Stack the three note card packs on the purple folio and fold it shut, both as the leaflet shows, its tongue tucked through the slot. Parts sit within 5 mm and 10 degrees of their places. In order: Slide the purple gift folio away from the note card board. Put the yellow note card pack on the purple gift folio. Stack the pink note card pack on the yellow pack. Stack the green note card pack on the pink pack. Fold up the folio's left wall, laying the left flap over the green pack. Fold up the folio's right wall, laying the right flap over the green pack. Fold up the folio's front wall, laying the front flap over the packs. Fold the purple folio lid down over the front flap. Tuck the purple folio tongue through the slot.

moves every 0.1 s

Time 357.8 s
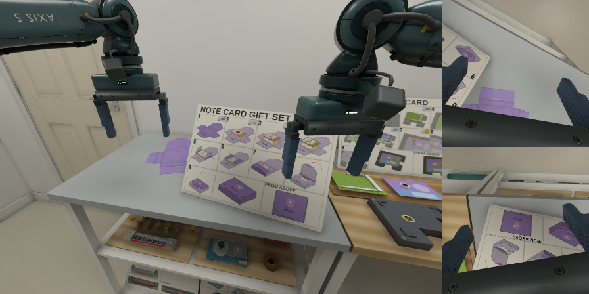C526 R542545316500600501400500495110e606504278 L452540345499600500400499494110e410498284

hold
R500499500 L500499500
R500495500e500495500 L500495500e500495500
R500489500e500489500 L500489500e500489500
R500484500e500484500 L500484500e500484500
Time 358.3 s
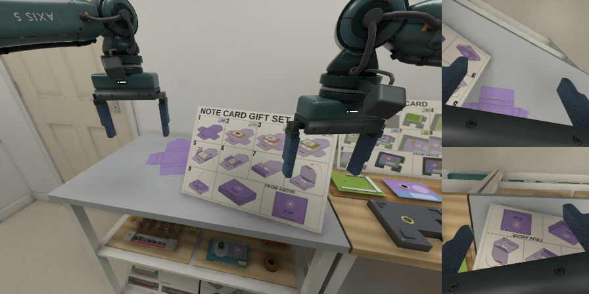C526 R542544316500600501400500495110e606504278 L452540345499600500400499494110e410498284

R500481500e500481500 L500481500e500481500
R500477500e499478500 L500476500e501478500
R500474500e499477500 L500474500e502478500
R500476500e499479500 L500477500e501479500
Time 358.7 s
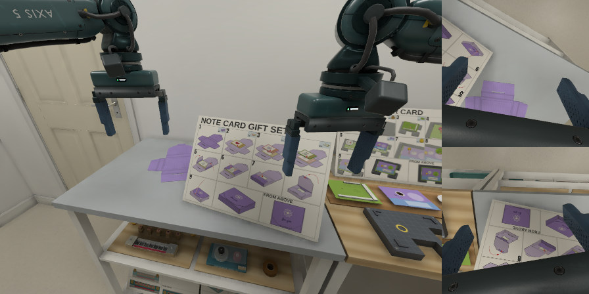C526 R542544316500600501400500495110e606502278 L452539345499600500400499494110e411496284

R500479500e500480500 L500480500e500480500
R500480500e500480500 L500480500e500479500
R500481500e500480500 L500481500e500480500
R500480500e500480500 L500480500e500480500
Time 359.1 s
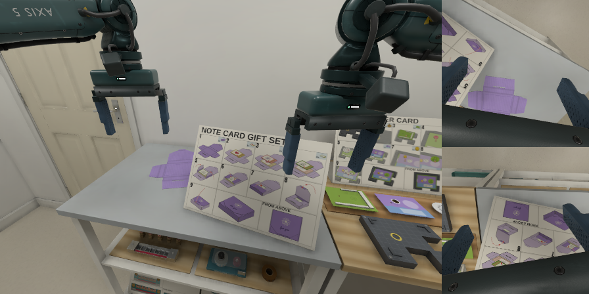C526 R542543316500600501400500495110e606503278 L452538345499600500400499494110e411497284

R500481500e500480500 L500481500e499480500
R500480500e500479500 L500479500e500479500
R500480500e500480500 L500480500e500480500
R500479500e500480500 L500479500e500480500
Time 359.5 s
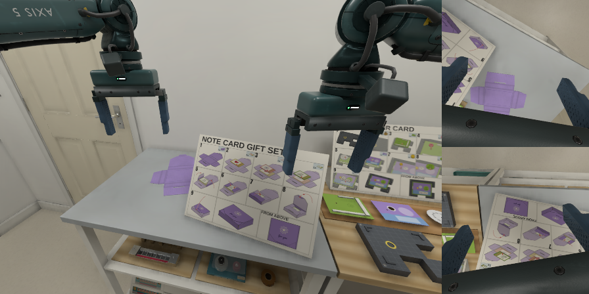C526 R542543316500600501400500495110e606503278 L452538345499600500400499494110e411497284

R500480500e500480500 L500480500e500480500
R500480500e500480500 L500481500e500480500
R500480500e500480500 L500480500e500480500
R500481500e500480500 L500481500e499480500
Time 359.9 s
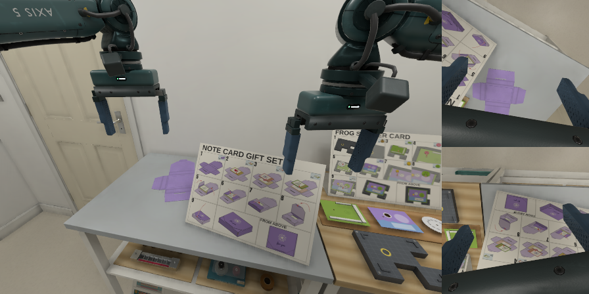C526 R542543316500600501400500495110e606502278 L452538345499600500400499494110e411496284

R500480500e500480500 L500480500e500480500
R500480500e500480500 L500480500e500480500
R500481500e500480500 L500480500e500480500
R500481500e500480500 L500481500e499480500
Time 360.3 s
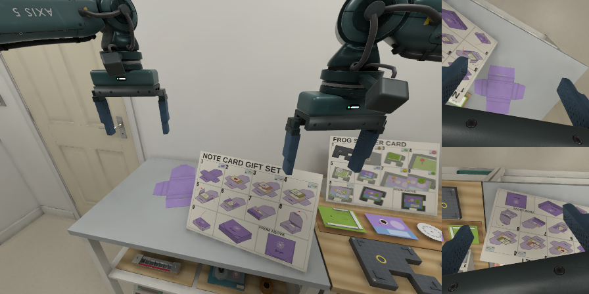C526 R542543316500600501400500495110e606503278 L452538345499600500400499494110e411497284

R500479500e500479500 L500480500e499479500
R500481500e501480500 L500481500e499479500
R500485500e501481500 L500485500e498481500
R500490500e501487500 L500490500e498487500
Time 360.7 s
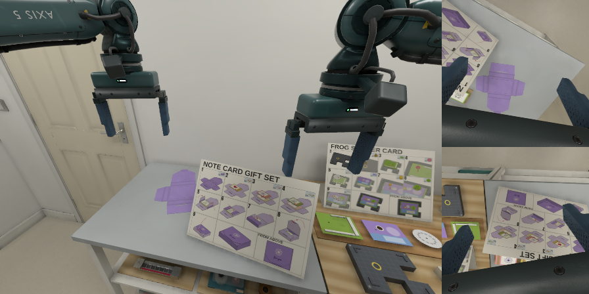C526 R542544316499600501400500495110e606503278 L452540345499600500400499494110e411497284

Le499494500
hold
hold
hold
hold
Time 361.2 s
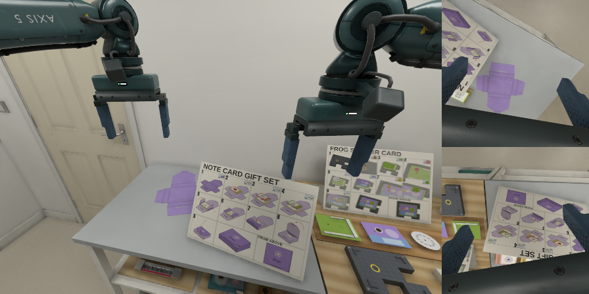C526 R542545316500600501400500495110e606504278 L452541345499600500400499494110e410498284

B501500502
B507501511
B517503524
B527505539
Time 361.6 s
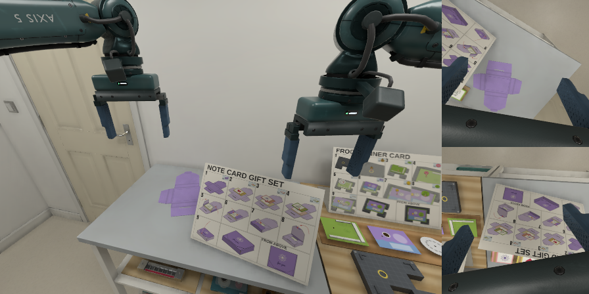C526 R542545316499600501400499495110e606504279 L452540345499600500400499494110e410498285

B535507551
B541508561
B546509569
B548510573
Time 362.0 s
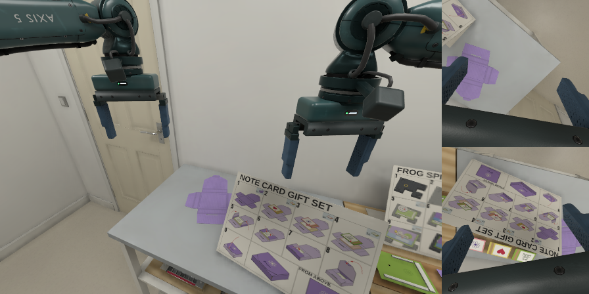C526 R542545316499600501400499495110e606504279 L452540345499600500400499494110e410498284

B549511573
B548511572
B544509567
B539508559
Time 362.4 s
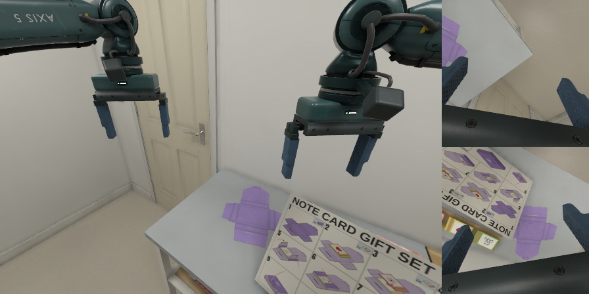C526 R542545316500600500400500495110e606504278 L452541345500600500400500494110e410498283

B532506548
B524505537
B515503523
hold
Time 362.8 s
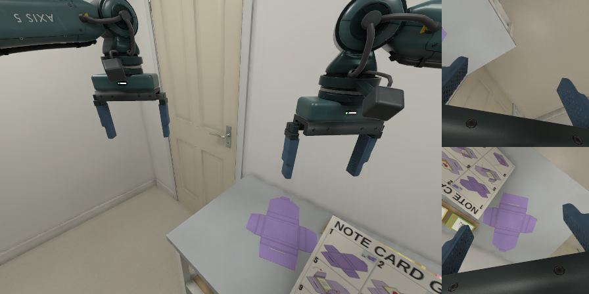C527 R542545316500600500400500495110e606504279 L452541345500600500400500494110e410498283

hold
R501501499 B500500500
R500511504501501500500
R498523512503503499500
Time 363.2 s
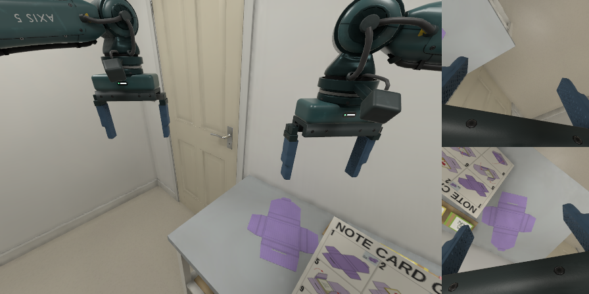C526 R541547317500600501400500495110e606504279 L452540345499600500400499494110e410498284

R497536517504505499500
R497545520506506499500e498510511
R497551523507507499500e496510513
R496555525507508499500e494512516
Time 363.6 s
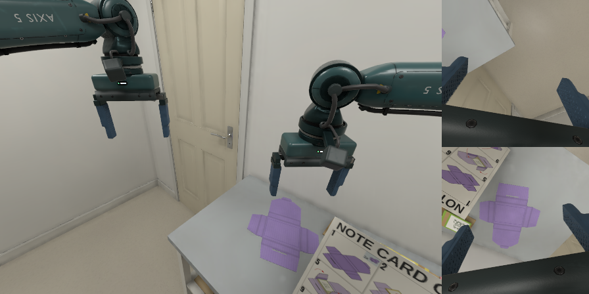C526 R540565326502600509400501504110e605509284 L452540345499600500400499494110e410498284

R497555525507508499500e492514518
R497555525508508499500e489515520
R497555525508508499500e486517522
R497556525508507498500e484519523
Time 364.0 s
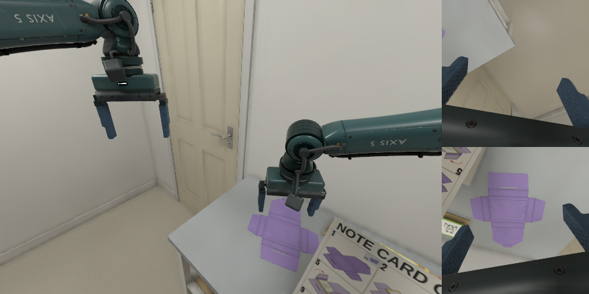C526 R539589336505598519401502516110e600515293 L452540345499600500400499494110e410498284

R497555526508507498500e482521523
R497555526508508499500e483530523
R497555526508508499500e484537522
R497555525508508499500
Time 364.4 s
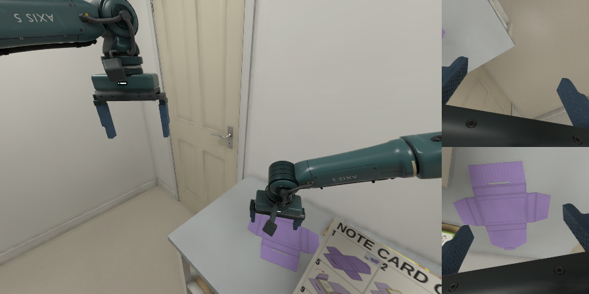C526 R538613347510595528404502528110e593527303 L452540345499600500400499494110e410498284

R497554526508508499500e480539518
R497555526508507499500e480544515
R498552523507506499500e481543511 Le500502500
R500547519505506499500
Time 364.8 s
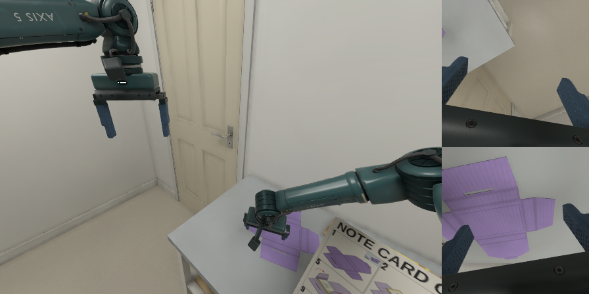C526 R536634356515592536407501536110e584545309 L452540345499600500400499494110e410498284

R501536514
R502526508502501500500
R501514504
hold
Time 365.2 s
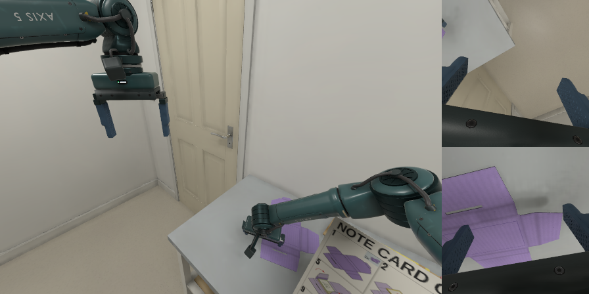C526 R537648361517591539408500540110e580553310 L452540345499600500400499494110e410498284

hold
hold
hold
R500507502
R499515503
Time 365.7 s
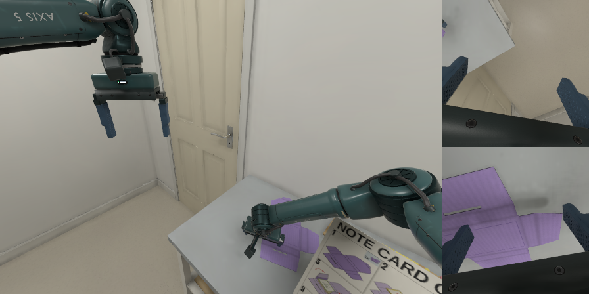C526 R536649362517591539409499540110e579554311 L452540345499600500400499494110e410498284

R499517501
R499513500500500501500
R498507498
R496503496
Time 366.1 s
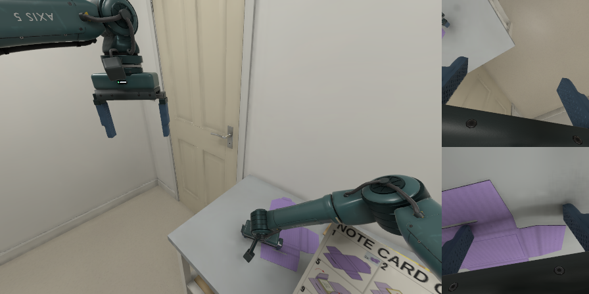C526 R536654363516591539409499540110e578558311 L452540345499600500400499494110e410498284

R492503494500500500500
R486503493
R477503494
R470503496499500501500
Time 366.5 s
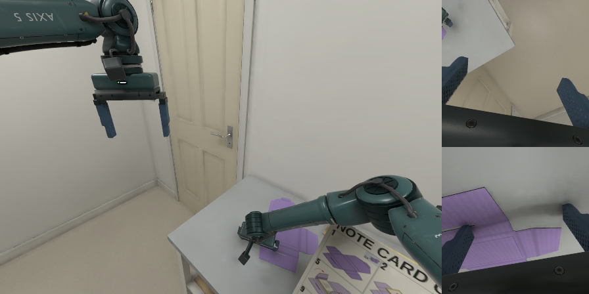C526 R531654361517590540409499541109e574558312 L452540345499600500400499494110e410498284

R465503497
R463503497
R462503497499500501500
R461503497
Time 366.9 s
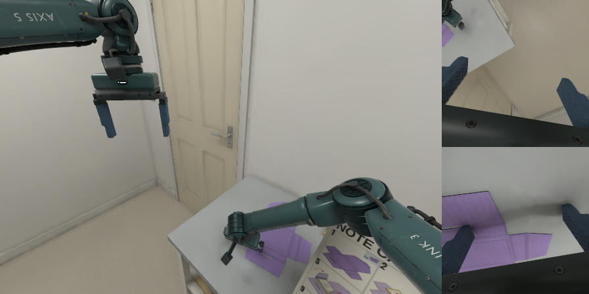C526 R519655361518590539410499543108e564561313 L452540345499600500400499494110e410498284

R461503497
R466503498
R463503498500500501500
R461503498
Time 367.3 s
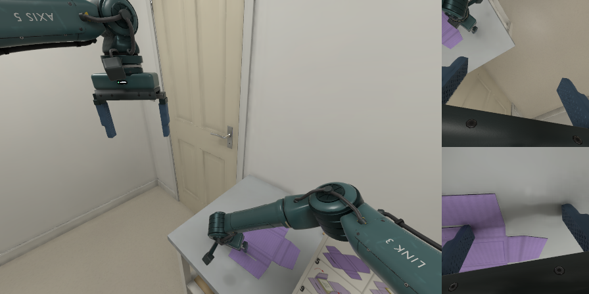C526 R504654360517590539410499543110e552564313 L452540345499600500400499494110e410498284

R463503498
R468503498500500500500
R470503497499500501500
R475503497
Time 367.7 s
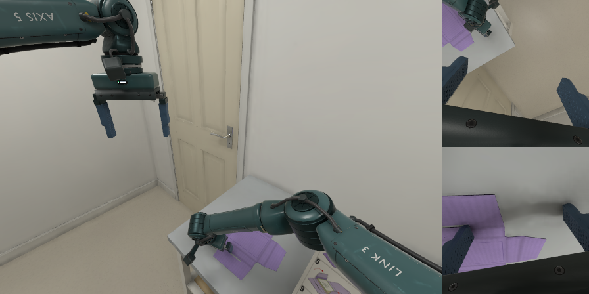C526 R492655360518590539410499544110e540567311 L452540345499600500400499494110e410498284

R486503498
hold
R497503499
hold
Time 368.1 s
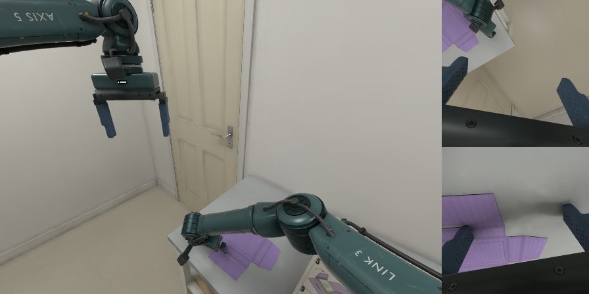C526 R489655360518590539410499544109e538568310 L452540345499600500400499494110e410498284

R499500499
R499489500500502501500
R504476502500507502500
R520471504499514504500
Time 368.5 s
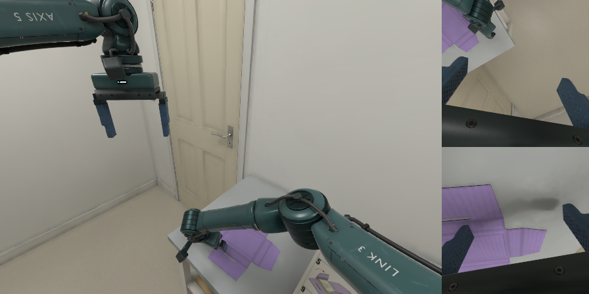C526 R489650359518591538412497548110e540565311 L452540345499600500400499494110e411498284

R538474506498521506500
R554483508497527508500
R561491509496529508500
R564495509496530508500
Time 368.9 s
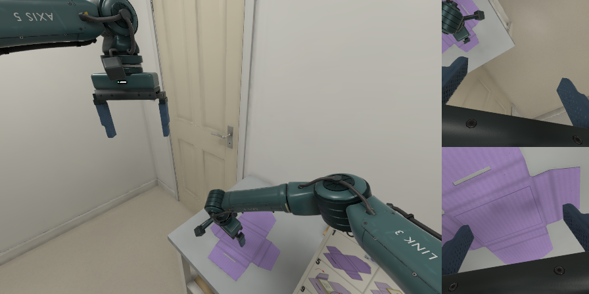C526 R510642363520594527436492577110e558559314 L452540345499600500400499494110e410498284

R562495509497529509500
R563495509497529509500
R563494509497530508500e541494490
R563495509497530508500
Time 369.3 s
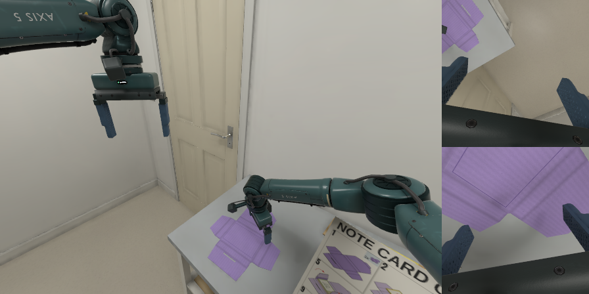C526 R537640367516598514477490597110e578557310 L452540345499600500400499494110e410498284

R562494509497529508500
R563496506497528508500
R563496503497527508500
R564497498498525507500
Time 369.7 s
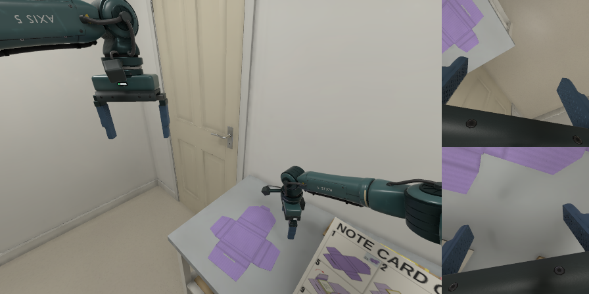C526 R564638369507600504520494598110e593557304 L452541345499600500400499494110e410498284

R563497493498523505500
R562498489499520504500
R562500484499518503500
R562501479499515502500
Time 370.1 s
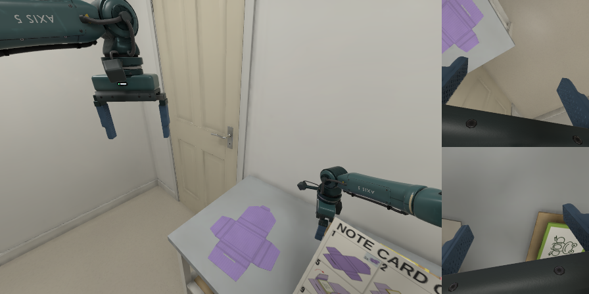C526 R592637365501600501550499587110e606557295 L452541345499600500400499494110e410498284

R560502476499513501500
R558502473500511501500
R558503471500510500500
R558504470500509500500
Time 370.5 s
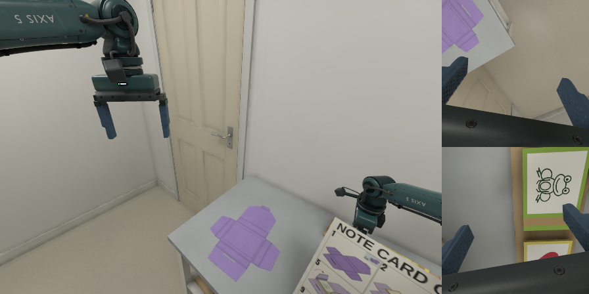C526 R617638353500600500564500577110e617556283 L452541345499600500400499494110e410498284

R557503470500509500500
R554503471500509500500
R550504474500509499500
R536509481500506499500
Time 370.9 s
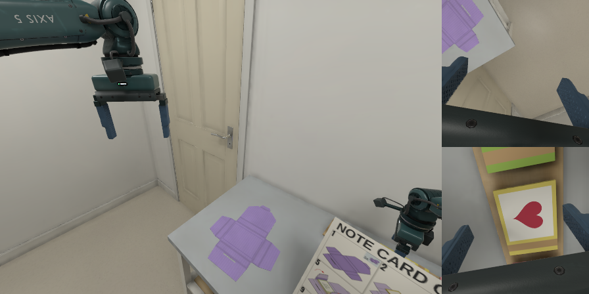C526 R641640341500600500574500567110e623556274 L452541345499600500400499494110e410498284

R522512489500503500500
R510509495
R503504499
hold
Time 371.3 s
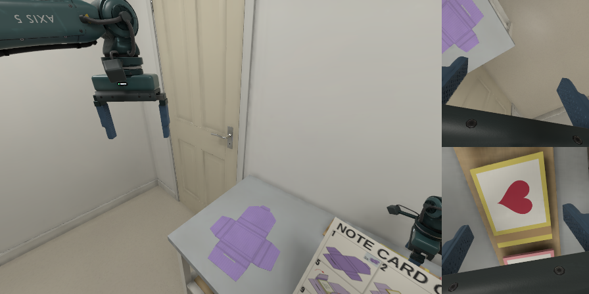C526 R647643338499600500576500565110e623558273 L452541345499600500400499494110e410498284

hold
R499510502
R499519504500501500500
R499521503
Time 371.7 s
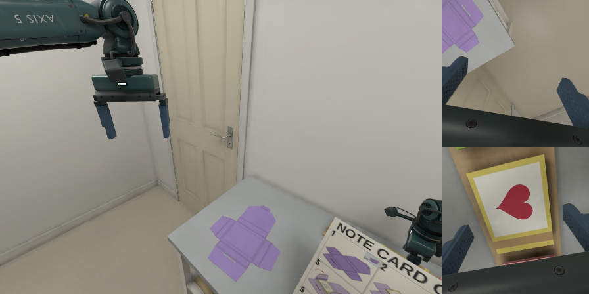C526 R647647339499600500576500565110e621561276 L452541345499600500400499494110e410498284

R499517501
R500510500
R500504500
hold
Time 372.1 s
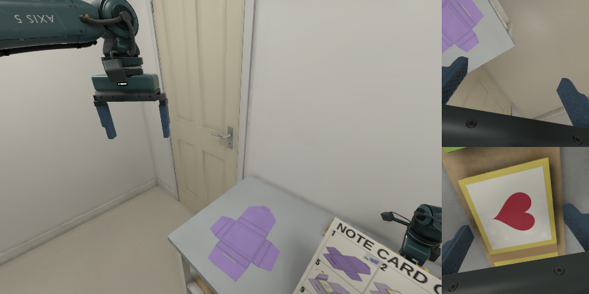C526 R646652339499600500576500565110e619564278 L452541345499600500400499494110e410498284

hold
R500499500500500500472
hold
hold
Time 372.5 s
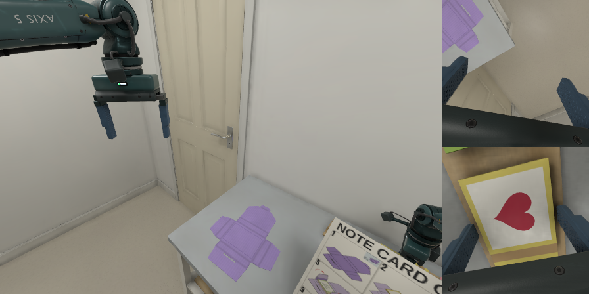C526 R646652339499600500576500565092e619564278 L452541345499600500400499494110e410498284

hold
hold
hold
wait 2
R499488501e504489498
